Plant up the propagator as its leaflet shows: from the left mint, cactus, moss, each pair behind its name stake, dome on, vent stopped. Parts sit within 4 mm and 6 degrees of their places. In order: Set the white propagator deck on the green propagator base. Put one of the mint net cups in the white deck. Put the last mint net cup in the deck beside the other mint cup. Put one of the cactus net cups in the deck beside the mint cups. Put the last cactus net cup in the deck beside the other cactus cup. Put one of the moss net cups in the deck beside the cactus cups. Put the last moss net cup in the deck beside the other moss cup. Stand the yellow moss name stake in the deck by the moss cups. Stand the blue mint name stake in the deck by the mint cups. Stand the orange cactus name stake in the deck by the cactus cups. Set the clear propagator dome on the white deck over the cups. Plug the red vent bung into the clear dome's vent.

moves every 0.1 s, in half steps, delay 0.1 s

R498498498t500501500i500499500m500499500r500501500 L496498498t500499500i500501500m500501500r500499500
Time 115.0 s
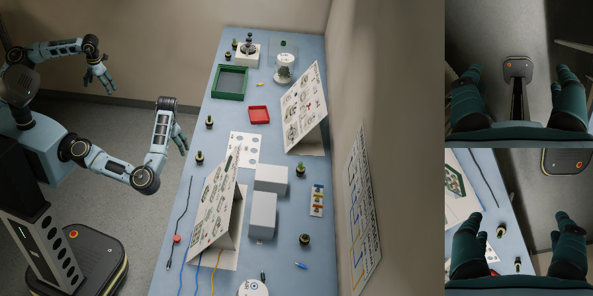C545 R452805559500600500409500541112t519434631i519566631m481566631r481434631e435783492 L364789638500600500591500459112t519566631i519434631m481434631r481566631e289748628

Rt500512500i500488500m500488500r500512500 Lt500488500i500512500m500512500r500488500
R496496500 L498496498
R496496500t500511500i500489500m500489500r500511500 Lt500489500i500511500m500511500r500489500
Rt500510499i500490499m500490499r500510499 L498496500t500489500i500511500m500511500r500489500
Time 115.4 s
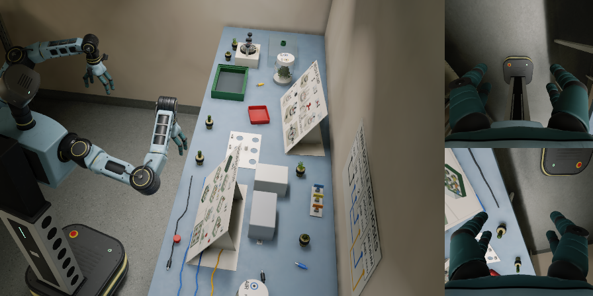C545 R452805559500600500409500541095t519445631i519556632m481556632r481444632e435783492 L364789638500600500591500459095t519555631i519444631m481444631r481556631e289748628

Rt500511500i500490500m500490500r500510500 Lt500489500i500511500m500511500r500489500
Rt500511500i500489500m500489500r500511500 Lt500489500i500511500m500511500r500489500
Rt500512500i500489500m500489500r500511500 Lt500489500i500511500m500511500r500489500
Rt500512500i500489500m500489500r500511500 Lt500489500i500511500m500511500r500489500
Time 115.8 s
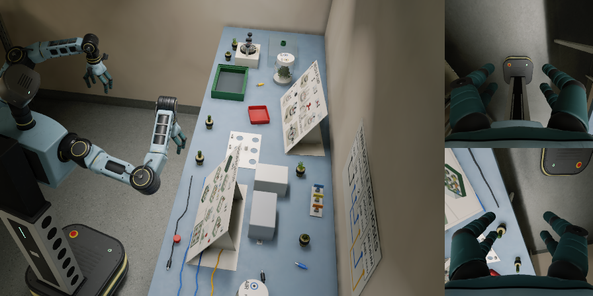C545 R452805559500600500409500541071t519457631i519545631m481545631r481455631e435783492 L364789638500600500591500459071t519543631i519455631m481455631r481545631e290748627

Rt500512500i500489500m500489500r500511500 Lt500489500i500511500m500511500r500489500
Rt500505500i500489500m500489500r500511500 Lt500495500i500511500m500511500r500489500
Rt500504500i500495500m500495500r500505500 L496498498t500495500i500505500m500505500r500495500
Rt500501500i500499500m500499500r500501500 L494498496t500499500i500501500m500501500r500499500
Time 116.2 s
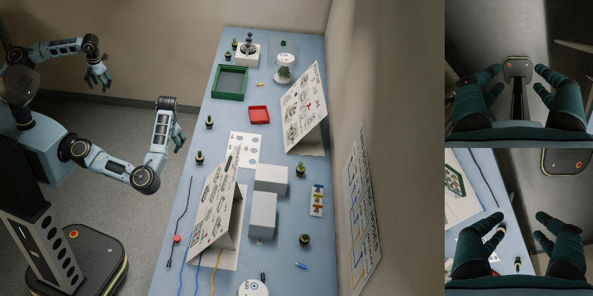C545 R452805559500600500409500541048t519469631i519533632m481533632r481467632e435783492 L364789638500600500591500459049t519532631i519467632m481467632r481533632e290748627

Rt500506499i500495499m500495499r500505499 Lt500494499i500506499m500506499r500495499
Rt500501500i500498500m500498500r500502500 L494498498t500499500i500502500m500502500r500498500
Lt500495499i500507499m500507499r500493499
Lt500501500i500499500m500499500r500499500
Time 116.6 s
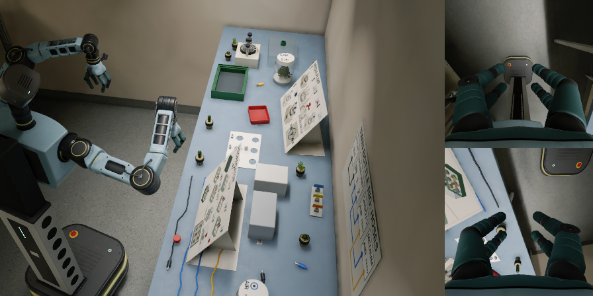C545 R452805559500600500409500541041t519472631i519530631m481530631r481470631e435783492 L364789638500600500591500459041t519529631i519471631m481471631r481530631e289748627

Li500499500m500499500r500501500
Lr500502500
hold
R498494498 L496496498
R498486498e500486500 L496486498e502488500
R498474500e500474500 L496474498e502476500
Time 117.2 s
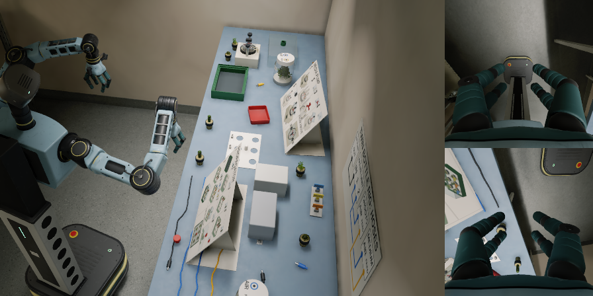C545 R452805559500600500409500541043t519471631i519530631m481530631r481470631e435783492 L364788638500600500591500459042t519529631i519471631m481471631r481529631e289748627

R496460500e500460500 L496462498e502462500
R496448500e500452502 L496450500e502452500
R496438498e502444502 L496438500e504444498
R496430498e502440504 L498430500e506440496
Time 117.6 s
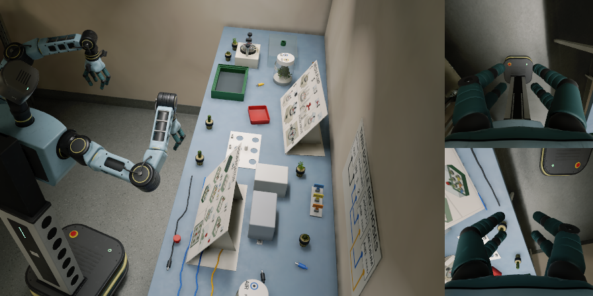C545 R452799559500600500409500541043t519471631i519530631m481530631r481470631e435778492 L364783638500600500591500459042t519529631i519471631m481471631r481529631e289743627

R498430498e502438504 L498432498e504440496
R498436500e502440502 L498436498e504442498
R498440500e500442502 L496440498e502442500
R496440500e500442500 L496442498e502442500
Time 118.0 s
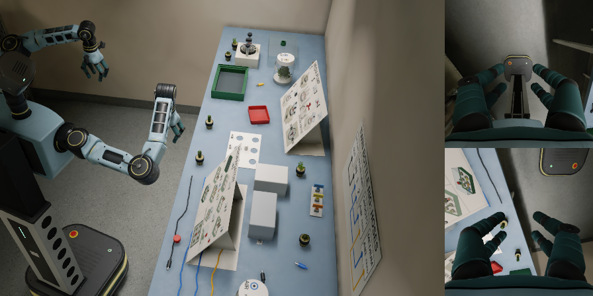C545 R452789559500600500409500541043t519471631i519530631m481530631r481470631e435768493 L364772638500600500591500459042t519529631i519471631m481471631r481529631e289733627

R496440498e500442500 L496442498e502442500
R496440498e500442500 L496440498e502442500
R496438498e500440500 L496440498e502442500
R498438498e500440502 L496440500e504442498
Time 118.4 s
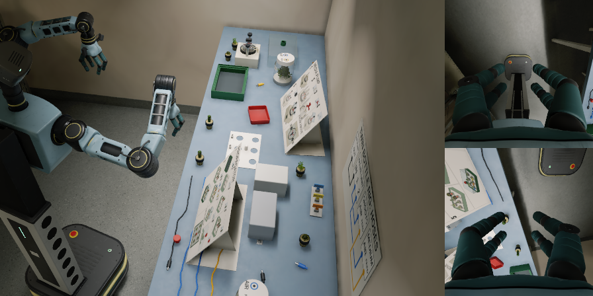C545 R452779559500600500409500541043t519471631i519530631m481530631r481470631e435759493 L364763638500600500591500459042t519529631i519471631m481471631r481529631e289723627

R498442500e500442502 L496444500e504444498
R496446500e500446502 L498446500e504448500
R496442500e500444502 L498444498e504446500
R496442498e500444500 L496442498e502444500
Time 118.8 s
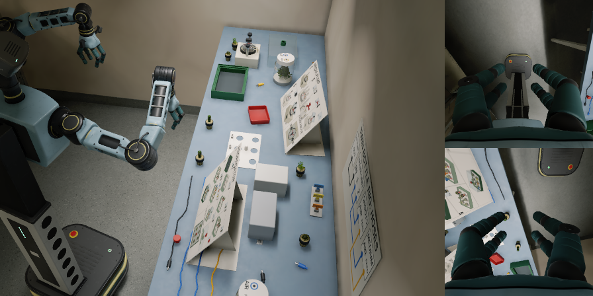C545 R452770559500600500409500541043t519471631i519530631m481530631r481470631e435749493 L364754638500600500591500459042t519529631i519471631m481471631r481529631e289714627

R496440498e500442500 L496440498e502442498
R496442498e500444500 L496442498e502444500
R496440498e500442500 L496442498e502444500
R498440500e500442502 L496442498e504444500
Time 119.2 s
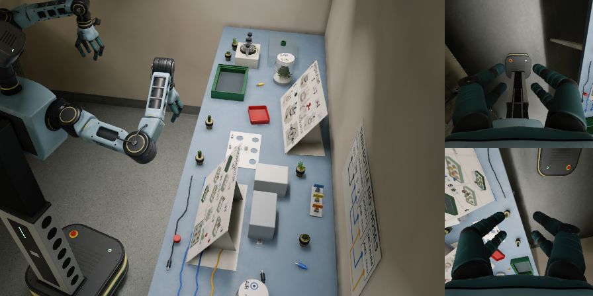C545 R452761559500600500409500541043t519471631i519530631m481530631r481470631e435740493 L364744638500600500591500459042t519529631i519471631m481471631r481529631e289705627

R498442500e500442502 L496442500e502444500
R498446500e500442500 L496446500e502444500
R496454498e498444496 L496454498e500446502
R496464498e498456496 L496464498e502458502
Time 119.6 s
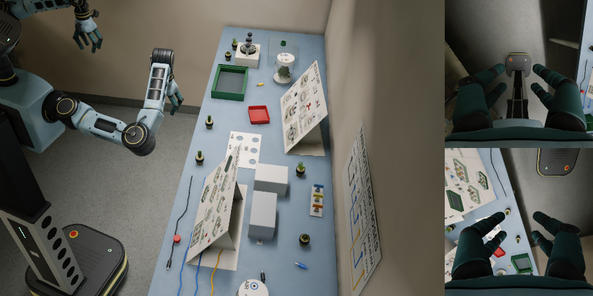C545 R452752559500600500409500541043t519471631i519530631m481530631r481470631e435731493 L364735638500600500591500459042t519529631i519471631m481471631r481529631e289696627

R496476498
hold
hold
hold
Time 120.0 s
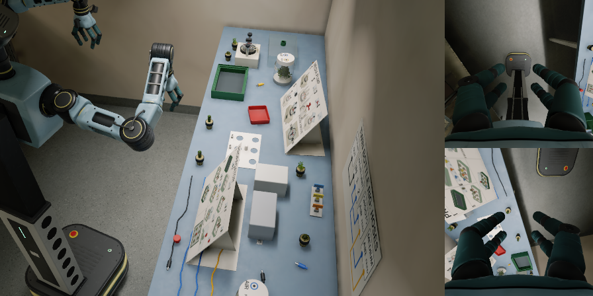C545 R452747559500600500409500541043t519471631i519530631m481530631r481470631e435725492 L364731638500600500591500459042t519529631i519471631m481471631r481529631e289690628

hold
L496496498
hold
R494498502502498500500
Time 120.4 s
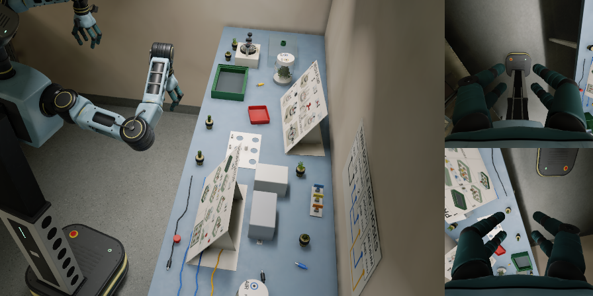C545 R452747559500600500409500541043t519471631i519530631m481530631r481470631e435725492 L364731638500600500591500459042t519529631i519471631m481471631r481529631e289690628

R492500506504496502500
R490504512504494504500
R488506518506492506500
R483506526508490508500
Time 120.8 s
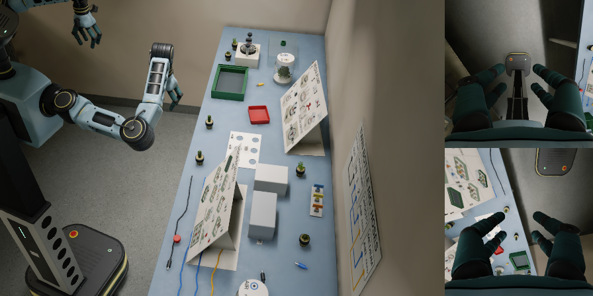C545 R451748560498600501408498539043t519471631i519530631m481530631r481470631e435725492 L364731638500600500591500459042t519529631i519471631m481471631r481529631e289690628

R481506532512486510500e506504512 Le504502500
R477508537514484512500e506504514
R473508543516482512500e506504516
R469508549518480514500e508502518
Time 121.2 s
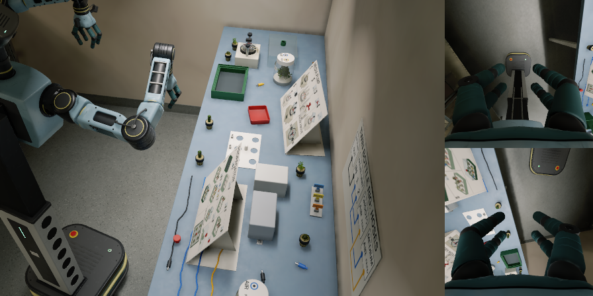C545 R448749566492599507406490532043t519471631i519530631m481530631r481470631e436726494 L364731638500600500591500459042t519529631i519471631m481471631r481529631e289690628

R467508553520478517500e508502518 Le504506500
R465506557522478517500e507498520
R460502559524478519500e507496520 Le502496500
R460500559524478519500e508492518
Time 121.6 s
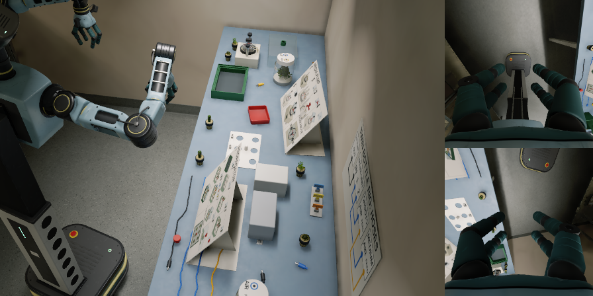C545 R443751575482597516404479519043t519471631i519530631m481530631r481470631e437726497 L364731638500600500591500459042t519529631i519471631m481471631r481529631e289691628

R460498561526478519500e508490518
R460496561528478519500e508488516
R462492561530480517500
R466488561532484517500
